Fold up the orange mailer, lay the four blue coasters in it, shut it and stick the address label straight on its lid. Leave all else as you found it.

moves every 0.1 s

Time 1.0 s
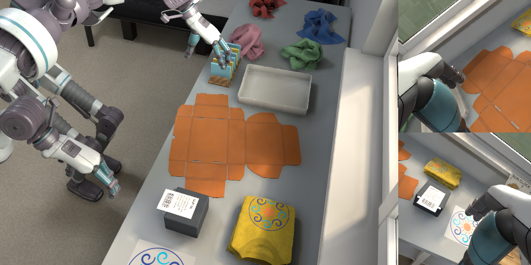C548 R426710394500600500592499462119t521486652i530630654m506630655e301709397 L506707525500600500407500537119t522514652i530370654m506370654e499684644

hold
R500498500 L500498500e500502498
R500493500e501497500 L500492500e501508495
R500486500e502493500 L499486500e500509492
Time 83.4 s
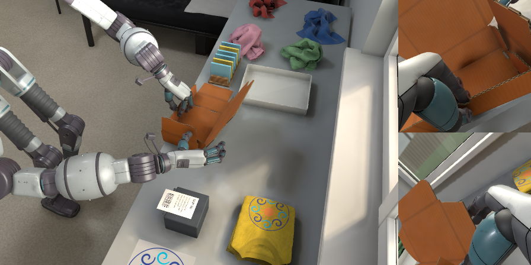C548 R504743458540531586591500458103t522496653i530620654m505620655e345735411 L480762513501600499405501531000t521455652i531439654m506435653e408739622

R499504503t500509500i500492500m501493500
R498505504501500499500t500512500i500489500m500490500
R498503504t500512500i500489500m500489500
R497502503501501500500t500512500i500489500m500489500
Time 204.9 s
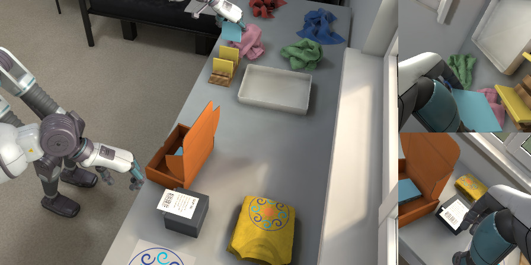C548 R444721402500600501600500497044t521526653i530590654m505591654e308669365 L535726606516587547406500534058t521497654i521392655m509444578e417695664

L483498449493527507500t500486500i501515500
L478497438491533508500t500487500i501513500
L479497437490534509500t500488500i501512500
L480497437490534509500t500489500
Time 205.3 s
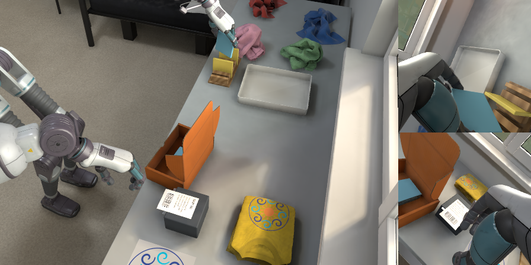C548 R444721402500600500600500497044t521526653i530590654m505591654e308669365 L527725580523594526432496573058t521497653i521392655m509444578e419695663

L480498438491533509500i501511500
L478501438492532508500
L477501437493532507500t501489501i501510500
L475503437496531506500t501490501
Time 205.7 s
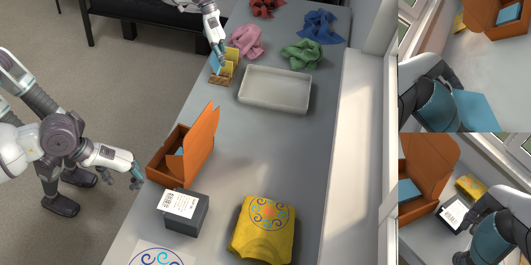C548 R444721402500600500600500497044t521526653i530590654m505591654e309669365 L517725553521598507473499596059t521497653i521392655m509444578e425699654

L474503437498530505500
L473504438498529504500
L473504438499528504500
L474505438499525503500
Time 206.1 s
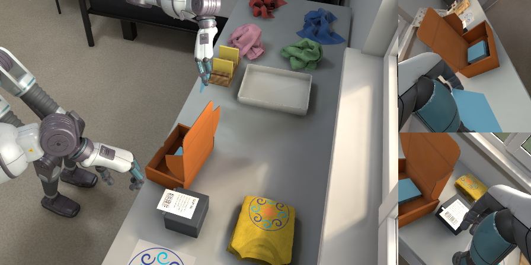C548 R444721402500600500600500497044t521526653i530590654m505591654e309669365 L506727527517599498514500599059t522498653i522392655m509444578e435704637

L475504436499521502500
L476504436500516502500
L478502436500511501500e517504453
L479502436500508500500
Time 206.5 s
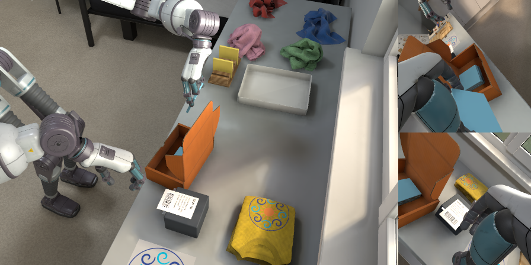C548 R444721402500600500600500497044t521526653i530590654m505591654e309669365 L496729500514599495535500594059t522498653i522392655m509444578e442707617

L479501436499507499500
L479502436499506499500
L479504437499505499500
L479507441499505499500
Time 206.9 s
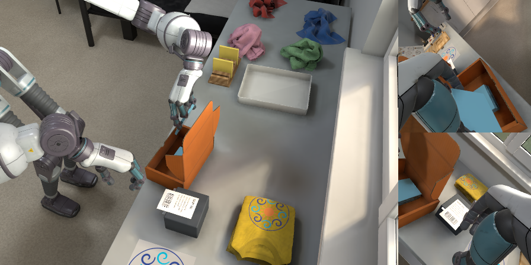C548 R444721402500600500600500497044t521526653i530590654m505591654e309669365 L487731473514599493543500590059t522498653i522392655m509444578e446709596

L479513447499504499500
L482524463
L486531478499501500500
L492531491
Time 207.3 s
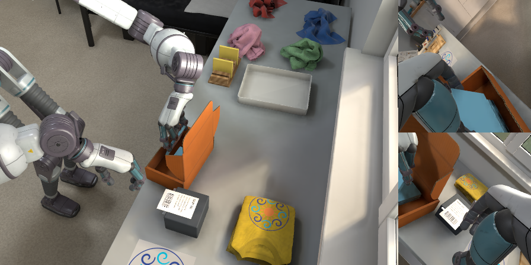C548 R444721402500600501600500497044t521526653i530590654m505591654e309669365 L480741458514599492546501589059t522498653i522392655m509444578e444713583

L497525497
L501517499
L504511498499500499500
L511508495499500497500
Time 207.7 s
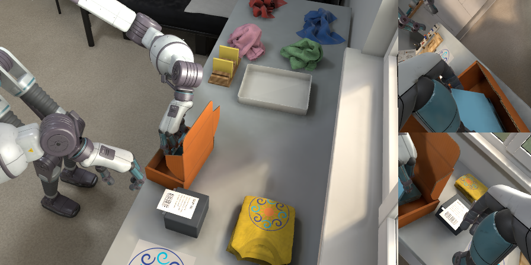C548 R444721402500600500600500497044t521526653i530590654m505591654e308669365 L481748457515598491546501589059t522498653i522392655m509444578e442716582

L516510492498500495500
L517513491498499495500
L515517492498500495500
L512518494498500495500
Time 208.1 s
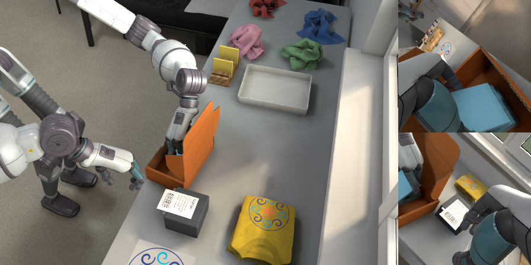C548 R444721402500600500600500497044t521526653i530590654m505591654e308669365 L488754454522597489546500589059t522498653i521392655m509444578e442717579

L509518495497500495500
L506517497498500496500
L504516498498500496500
L502514499
